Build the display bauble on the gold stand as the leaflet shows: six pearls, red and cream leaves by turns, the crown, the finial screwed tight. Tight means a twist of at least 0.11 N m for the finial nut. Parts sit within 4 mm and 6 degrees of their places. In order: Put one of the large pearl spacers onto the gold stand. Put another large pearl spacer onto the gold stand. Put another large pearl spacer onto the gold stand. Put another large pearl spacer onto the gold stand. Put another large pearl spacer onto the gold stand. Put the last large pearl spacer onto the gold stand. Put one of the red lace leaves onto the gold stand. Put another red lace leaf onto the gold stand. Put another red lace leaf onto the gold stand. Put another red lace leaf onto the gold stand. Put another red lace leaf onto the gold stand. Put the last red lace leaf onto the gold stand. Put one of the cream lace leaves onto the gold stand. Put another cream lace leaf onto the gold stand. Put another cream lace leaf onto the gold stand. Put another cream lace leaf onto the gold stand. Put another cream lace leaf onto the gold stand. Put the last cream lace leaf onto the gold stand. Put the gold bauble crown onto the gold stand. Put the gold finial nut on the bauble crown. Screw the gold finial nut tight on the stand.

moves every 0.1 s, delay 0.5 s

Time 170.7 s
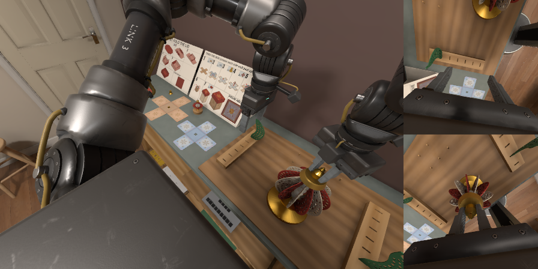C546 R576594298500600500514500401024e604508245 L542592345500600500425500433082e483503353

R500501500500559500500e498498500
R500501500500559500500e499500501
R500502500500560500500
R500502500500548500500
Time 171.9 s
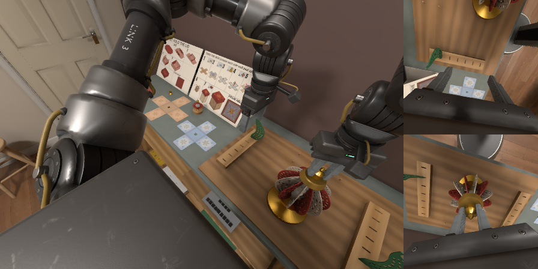C546 R576594299500600500406500534024e605510246 L542592345500600500425500433082e483503353

R500500500500487500500e497495499
R500500500500466500500
R500499500500449500500
R500499500500441500500e493488498
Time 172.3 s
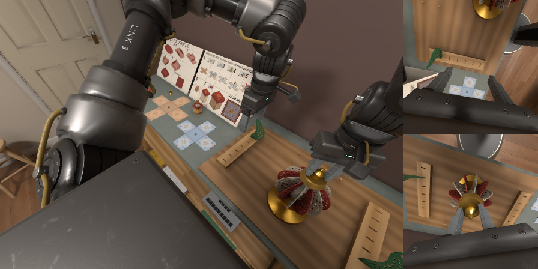C546 R576594298500600500406500534034e605510246 L541592345500600500425500433082e483503353

R500500499500441500500
R500500499500440500500
R500499500500440500500e491489498
R500499500500440500500
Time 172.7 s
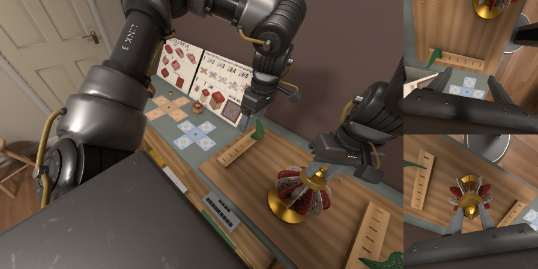C546 R576594299500600500400500506034e604508245 L541592345500600500425500433082e483502353

R500499500500441500500
R500500500500441500500e490488498
R500500500501441500500
R500500499500440500500
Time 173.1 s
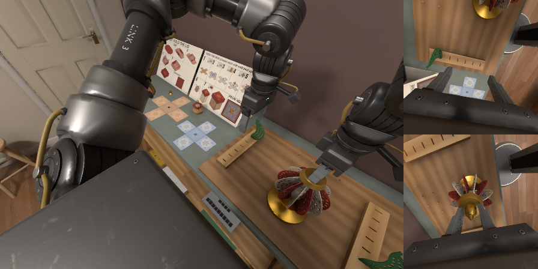C546 R576595298500600500427500431034e602504244 L542592345500600500425500433082e483503353

R500499499500440500500
R500499500500440500500e487488498
R500499500501440500500
R500500500500440500500
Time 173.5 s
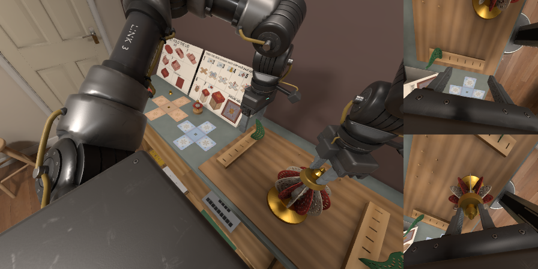C546 R576594299500600500500500400034e598500244 L542592345500600500425500433082e483503353

R499500500500440500500
R500500500500441500500
R500499499500441500500e495495499
R500499500500440500500
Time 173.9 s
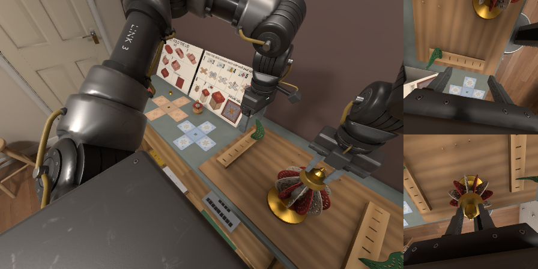C546 R576594299500600500573500431034e594496243 L541592345500600500425500433082e483502353

R500499500500440500500e500500499
R500500500500441501500
R500500500500440501500e502501499
R501500500500440500500e501500500
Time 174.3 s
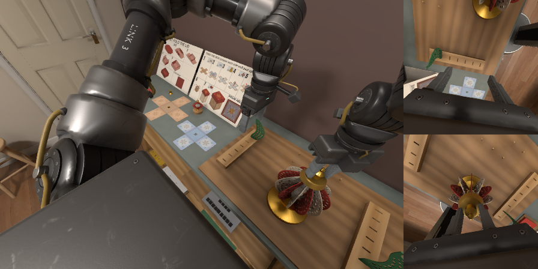C546 R576594298500600500600500506034e589492243 L542592345500600500425500433082e483502353

R500500500500441500500e501500500
R500500500500440500500e500499500
R500500500500440500500e499499500
R500500499500440500500
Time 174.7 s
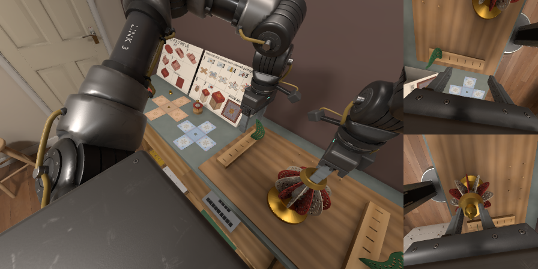C546 R576594298500600500564500577034e588491243 L541591345500600500425500433082e483502353

R500500499500452500500
R500499500500474500500
hold
hold
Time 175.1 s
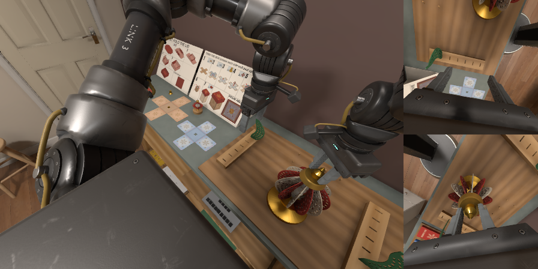C546 R576594299500600500488500599034e588491243 L542592345500600500425500433082e483503353

R500500500
R500500500500500500478
hold
hold
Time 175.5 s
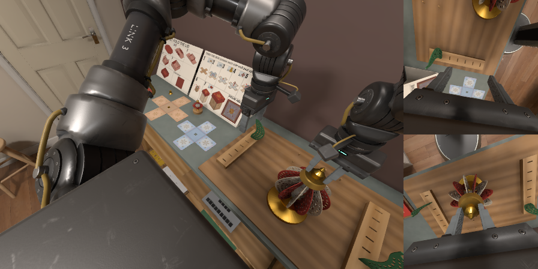C546 R576594298500600500439500579034e586490243 L542592345500600500425500433082e483503353

hold
R500500499500504500500
R500500499500522500500
R500500499500543500500
R500500500500555500500
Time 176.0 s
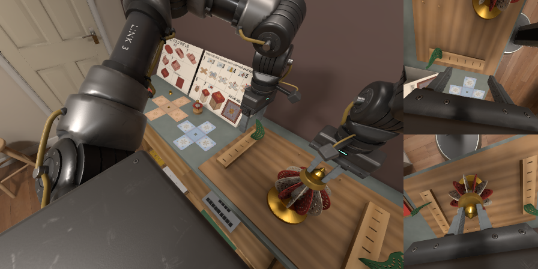C546 R576594299500600500439500579025e586490243 L541592345500600500425500433082e483502353

R499500500500558500500
R499500500500558500500
R499500500500558500500
R499500500500558500500e510509501
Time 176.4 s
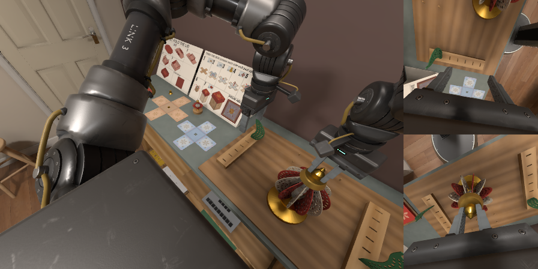C546 R576594298500600500454500589024e587490242 L542592345500600500425500433082e483502353

R500500500500559500500
R500500500500559500500
R500501500500559500500
R500501500500558500500
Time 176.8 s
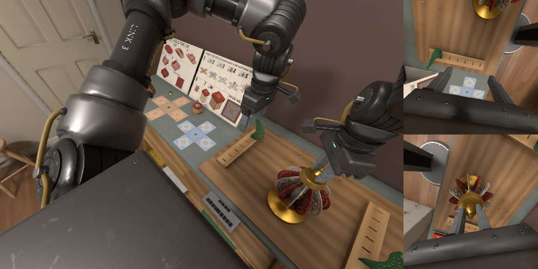C546 R576594298500600500531500595024e592494243 L541592345500600500425500433082e483502353

R500501500500558500500e507509502 L500500500
R500501500500559500500
R500501500500559500500
R500501500500559500500
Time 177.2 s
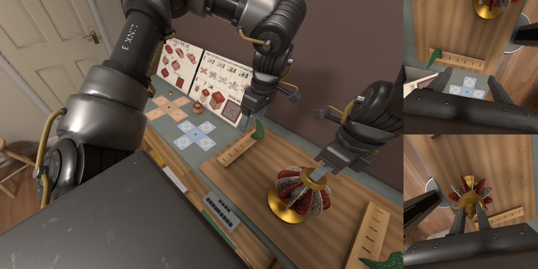C546 R576594298500600500590500543024e597498243 L542592345500600500425500433082e483502353

R500501500500559500500
R500501500500559500500
R500501500500558500500e505509502
R501501500500558500500e500501501
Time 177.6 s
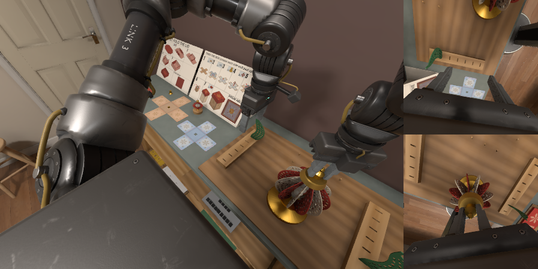C546 R576594298500600500594500467024e600502244 L542592345500600500425500433082e483502353

R501501500500559500500e499499500
R501501500500559500500e499498500
R501501500500558500500e499499500
R501502500500558500500
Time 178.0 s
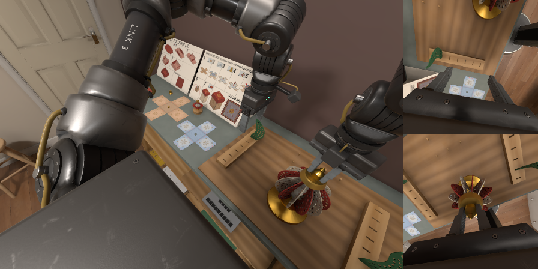C546 R576594298500600500541500409024e603507245 L541592345500600500425500433082e483502353

R501502500500558500500e500500500
R501502499500559500500
R500502499500559500500e499498500
R500502499500558500500e499499500
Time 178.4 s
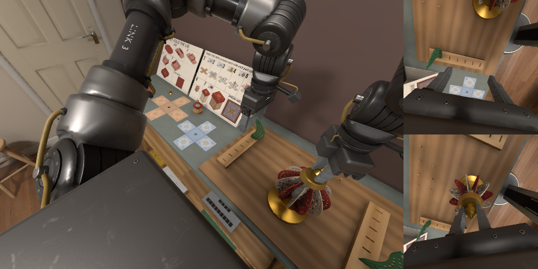C546 R576594299500600500463500407024e604508245 L542592345500600500425500433082e483503353

R500502499500555500500
R500502499500537500500
hold
R500502499500503500500
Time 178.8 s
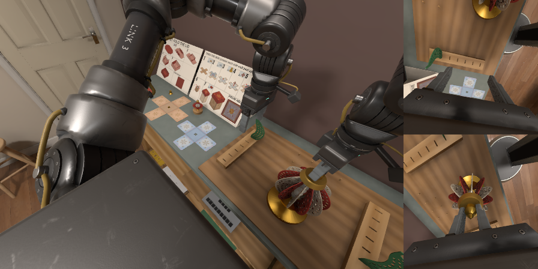C546 R576594299500600500408500461024e604508245 L542592345500600500425500433082e483503353

hold
hold
R500502499500499500510
hold
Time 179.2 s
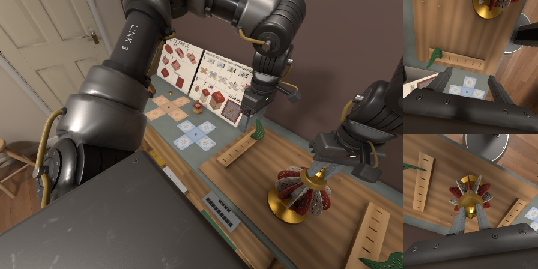C546 R576594299500600500402500521024e604508245 L541592345500600500425500433082e483503353

hold
hold
R500499500500488500500
R500499500500467500500e495492498
R499499500500450500500
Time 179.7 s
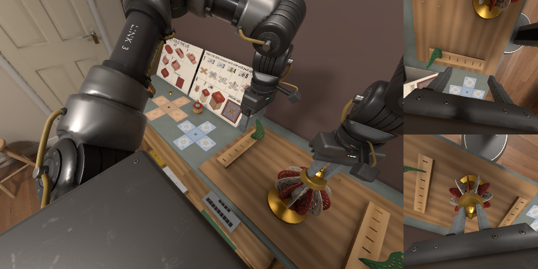C546 R576594299500600500403500523024e604509245 L541592345500600500425500433082e483503353

R500500500500443500500
R500500500500441500500e492488498
R500500500500441500500
R500499500500441500500
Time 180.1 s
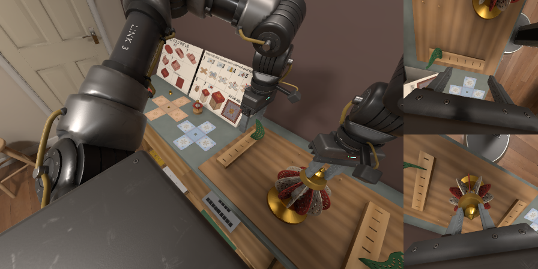C546 R576595298500600500401500512034e604509245 L541592345500600500425500433082e483502353

R499499500500441500500
R499500500500442500500e490488498
R500500500500442500500
R501499500500442500500
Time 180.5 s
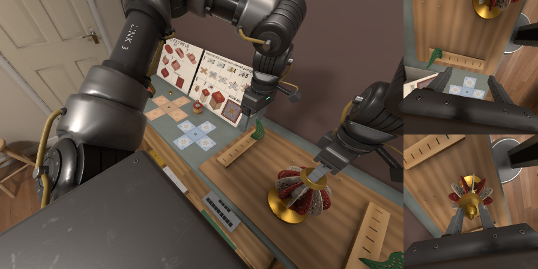C546 R576595299500600500421500439034e602505245 L541591345500600500425500433082e483502353

R500499500500441500500
R500500499500441500500e489489498
R500500499500442500500
R500499500500442500500
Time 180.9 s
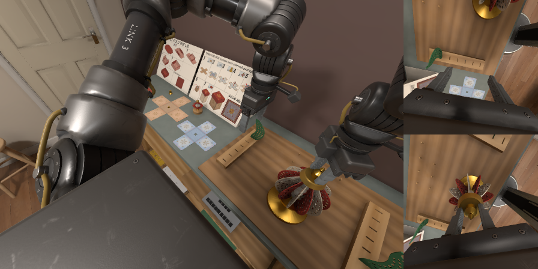C546 R576595299500600500488500401034e598500244 L541592345500600500425500433082e483502353

R500499500500441500500e488490498
R500500500500442501500
R500500500500442501500
R500500500500441500500e496496500
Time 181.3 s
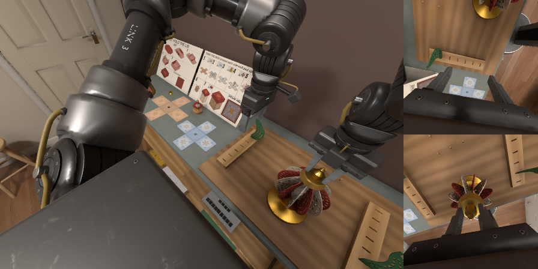C546 R576594298500600500563500423034e594496243 L541592345500600500425500433082e483503353

R500499500500442500500e501500500
R500500500500441500500
R500500500500442500500e501500499
R500500499500441500500
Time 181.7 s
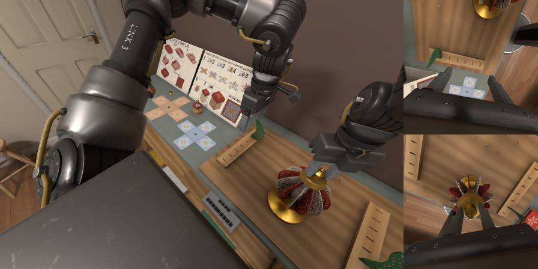C546 R576594299500600500600500491034e590492243 L541591345500600500425500433082e483502353

R500499499500442501500e503501499
R500499500500441500500
R500500500500442500500e502501500
R500500500500442500500
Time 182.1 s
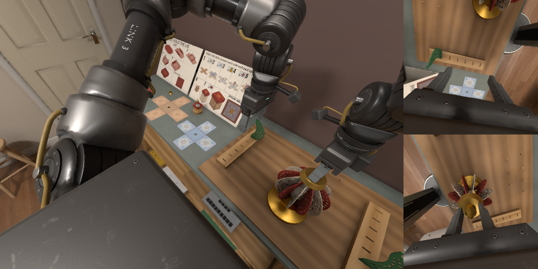C546 R576594299500600500576500565034e588492243 L541592345500600500425500433082e483502353

R500500500500441500500
R500499500500454500500
R500500499500475500500
R500500500500492500500
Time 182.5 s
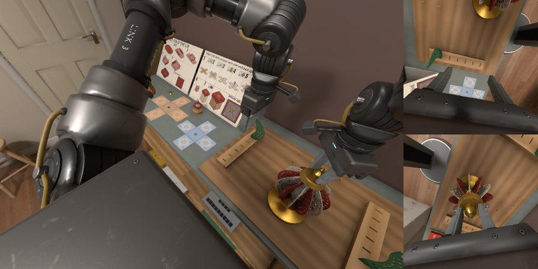C546 R576594299500600500506500600034e588491243 L541592345500600500425500433082e483503353

R500500500
hold
R500500500500500500478
hold
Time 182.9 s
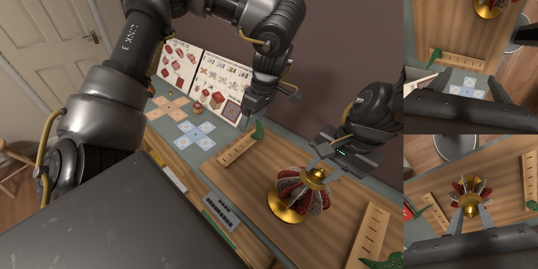C546 R576594299500600500441500580034e586490243 L541592345500600500425500433082e483503353

hold
hold
R500500500500504500500
R500500500500522500500
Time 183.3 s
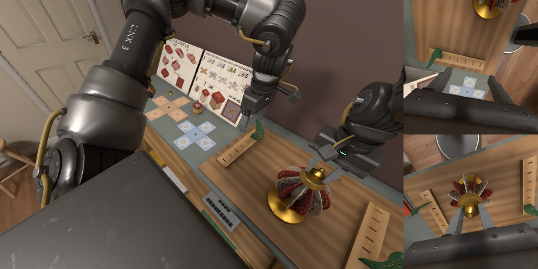C546 R576594299500600500438500579034e585490243 L541592345500600500425500433082e483503353

R500500500500543500500
R500500500500555500500
R500500500500558500500
R500500500500558500500
